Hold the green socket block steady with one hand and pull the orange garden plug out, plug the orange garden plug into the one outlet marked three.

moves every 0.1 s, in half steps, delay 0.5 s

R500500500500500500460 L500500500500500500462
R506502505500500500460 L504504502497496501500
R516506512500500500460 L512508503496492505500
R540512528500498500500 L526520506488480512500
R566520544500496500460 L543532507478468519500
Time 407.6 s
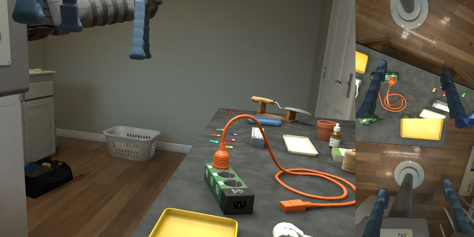C513 R457495358500600500499500400124e443450278 L479505433500600500500500600124e470462513

R584528557500494500469 L555542510471456524500
R592532563 L561548511468452527500
R596536564501496498500 L564550510469450528500
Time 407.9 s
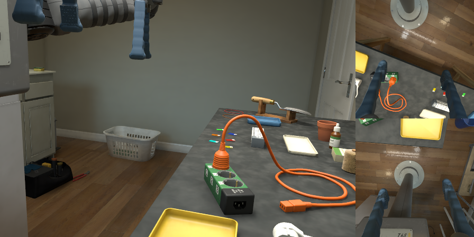C513 R457495358500600500499500400124e443450278 L479505433500600500500500600124e470462513

R596536564501496498500 L565550508469450528500
R596538564501494498500 L564550505468450527500
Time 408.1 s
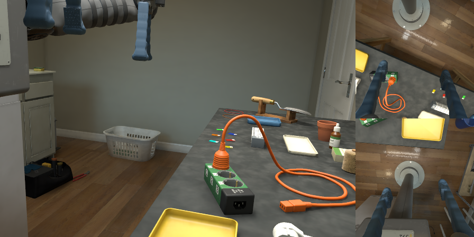C513 R461496361500600500500500400082e446450282 L481507433497600496494504600100e469467516

R596540564501494498500 L562552505468450527500
R596542564501494498500 L563552503468448527500
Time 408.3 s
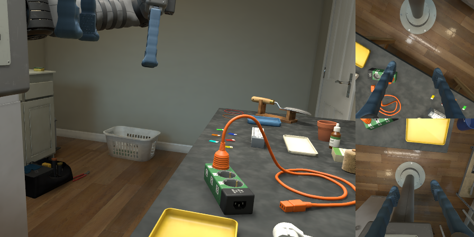C513 R466497364499600500501500400064e449450285 L485510434492599489484510598086e468470518

R596544564e540526580 L562554500468448527500
R594546564501494498500e537530581 L561556497468448527500
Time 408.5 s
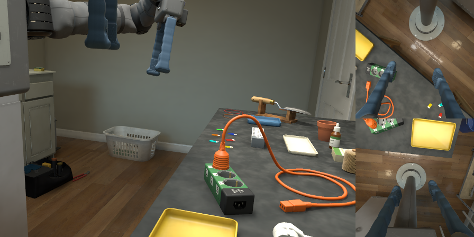C513 R474500370499600500502500400064e453451291 L490514434486597478469517594086e465475521

R592550563e534532584 L560558495468450527500
R590552562500494496500e530532587 L560558490468450527500
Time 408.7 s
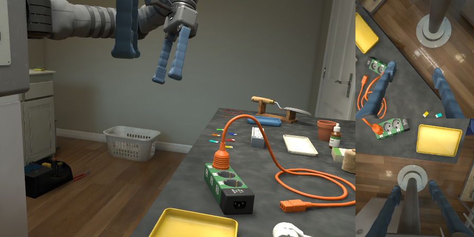C513 R482503375499600500504500400064e457451297 L495518435482593467454522586086e463480524

R588556561500494496500 L557560487468450527500
R588560558 L552562482468448527500
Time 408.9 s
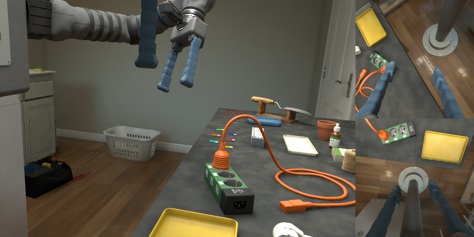C513 R492508382499600500506500400064e462454307 L502523435480586453437525573086e459486526

R584566557501494498500 L550562479468448527500
R578574554 L545564475468448527500
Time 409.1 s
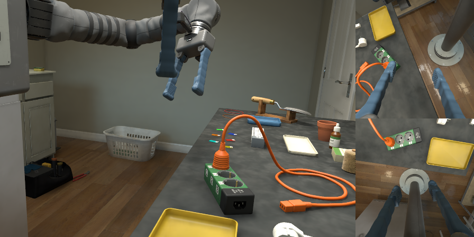C513 R497511386498600500507500400064e464455311 L506527435481581445428526564086e458488527

R572584549501494498500 L539564468468448527500
R560588541 L532562464468452525500
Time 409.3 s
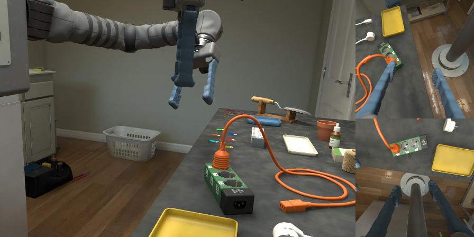C513 R507516393499600500509500400064e467459323 L512533434484572433415525547086e456493528

R546588530502496496500 L524556463471456524500
R528574520502496496500 L517546468477464520500
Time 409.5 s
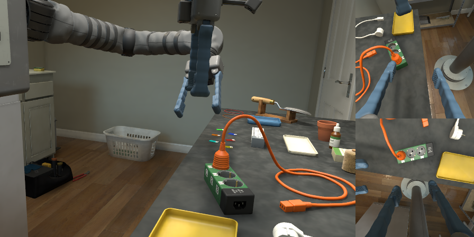C513 R512520397499600500510500400064e468460327 L515537433487567426409522536086e455495529

R515558509 L510530474484474515500
R506536505 L504518482490484507500
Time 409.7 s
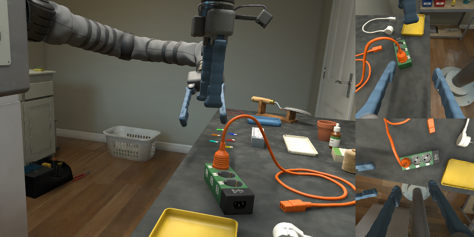C513 R519526401498600500511500401064e469464335 L519542432494559419403517520086e453498529

hold
hold
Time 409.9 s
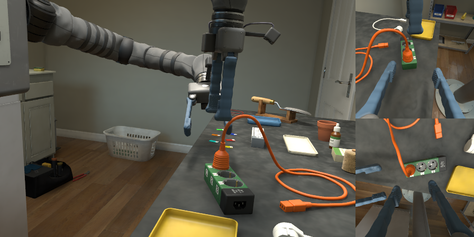C513 R524533405498600500513500401064e470469343 L522547429501551414401510505086e452502529

hold
R500500500500500500492 L499500497500500500492
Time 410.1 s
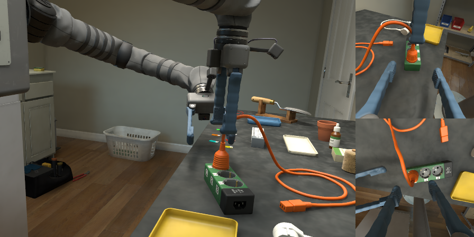C513 R527541407499600500514500401064e470475347 L525553426509543410400502491086e450507529

R500506500 L500506491
R500512500 L501516478
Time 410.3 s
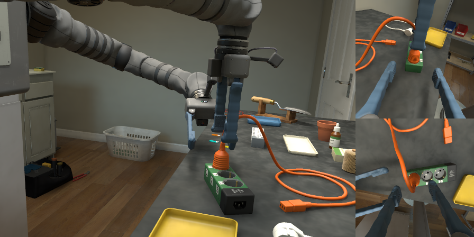C513 R528544408499600500515500401064e470476348 L525554424512541410401500486086e450508529

R500526500 L503532460
R499538502 L506546441500498500500
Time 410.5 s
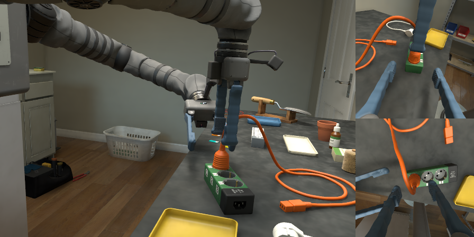C513 R528544408500600500515500401064e470476347 L525554424513541410401500486086e449508529

R499548502 L507552433
R497552501 L508548435e531532462
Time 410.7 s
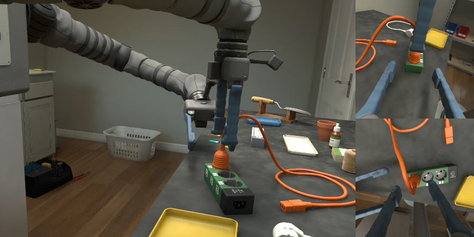C513 R528544408500600500515500401064e470476347 L525554424513541410401500486086e450508529

R500548500 L507536452
R500542500500498500500 L504524467
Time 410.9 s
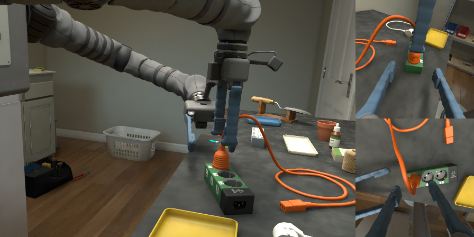C513 R528545408500600500515500401064e470476347 L525555423513541410401500486086e450508528

R500532500 L501514483
R499522502
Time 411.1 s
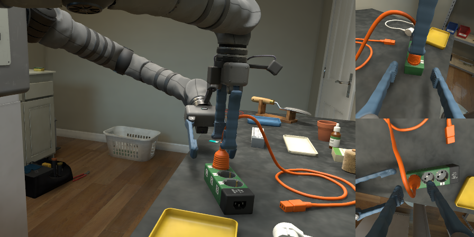C513 R528548408500600500515500401056e470478348 L525558418513541410401500486078e452511526

hold
L500500500
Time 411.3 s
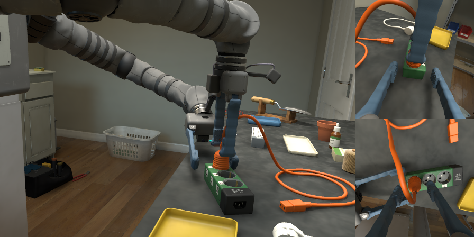C513 R528553408500600500515500401056e470482348 L526564411513541410401500485078e456515521

hold
R500500500500500500460 L500500500500500500460
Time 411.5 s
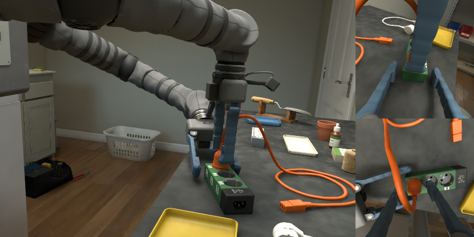C513 R528556408499600500515500401056e470483348 L527565409514541410401500485078e457516520

R500500500500500500460 L500500500500500500460
R500500500500500500460 L500500500500500500460
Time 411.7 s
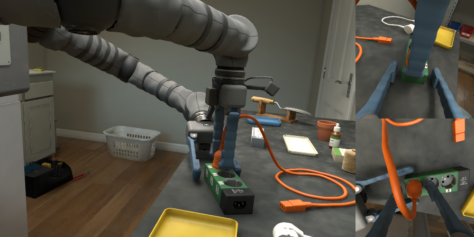C513 R528558408499600500515500401056e470484348 L527566408514541410401500485078e457517520

L500500500500500500460
R500500500500500500460 L500500500500500500460
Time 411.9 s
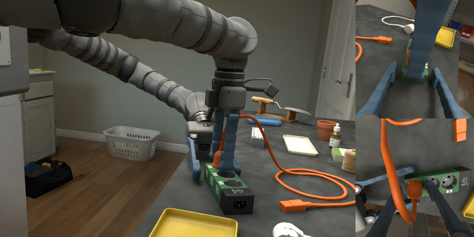C513 R528559408500600500515500401056e470484348 L527566408514541410401500485078e457517520

R500500500500500500490 L500500500500500500490
R500500500500500500490 L500500500500500500490
R500500500500500500490 L500500500500500500490
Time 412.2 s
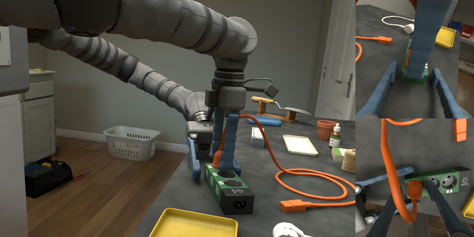C513 R528559408500600500515500401056e470484348 L527566408514541410401500485076e457517520

hold
hold
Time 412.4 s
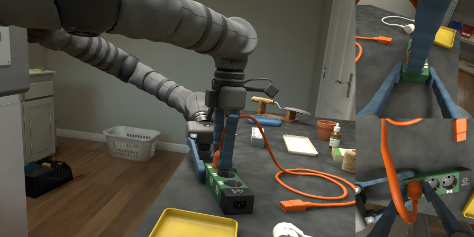C513 R528559408500600500515500401034e470485348 L527566408514541410401500485054e457517520

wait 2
R500494500 L500504500
R500490500 L500508500
R500486500 L500510500
R500484500 L500514500
R500480500 L499516502
R499478502e500494496 L499520502
R499476502
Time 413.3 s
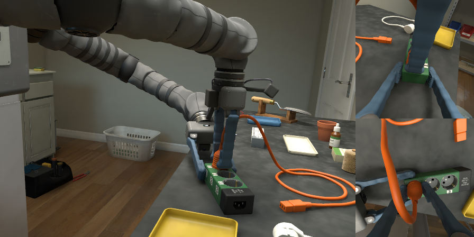C513 R528559408500600500515500401033e470485348 L527566408514541410401500485054e457517520

R499474502
R500468500 L499516502
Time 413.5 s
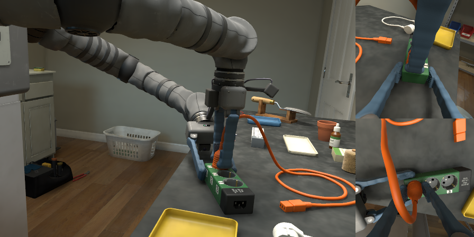C513 R528559408500600500515500401033e470484348 L527566408514540409401500485054e457517520

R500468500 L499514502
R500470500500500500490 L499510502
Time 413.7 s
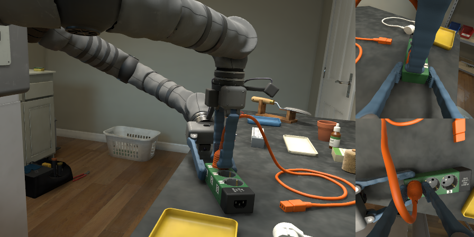C513 R528559408500600500515500401033e470484348 L527566408514540409401500485054e457517520

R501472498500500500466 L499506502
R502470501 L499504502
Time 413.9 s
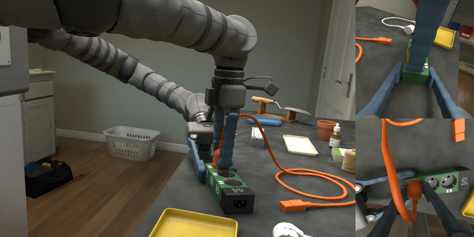C513 R528558408500600500515500401033e470484348 L527566408514540409401500485054e457517520

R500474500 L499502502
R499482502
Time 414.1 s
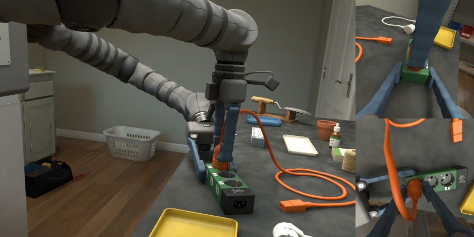C513 R528554408500600500515500401034e470482348 L527566408514541410401500485054e457517519

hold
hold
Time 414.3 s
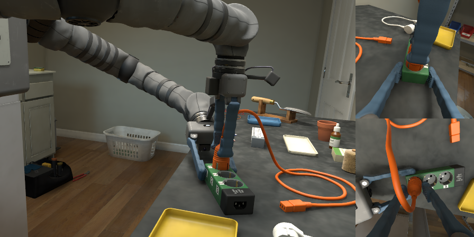C513 R528552408500600500515500401034e470481348 L527566408514541410401500485054e457517519

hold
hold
